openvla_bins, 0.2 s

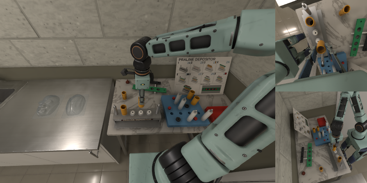R 21 39 561, 1 68 74, -3 -74 68, 35. Base. Camera 647, 0 -68 -74

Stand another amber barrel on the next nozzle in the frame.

102 144 130 128 128 128 50 128 128 128
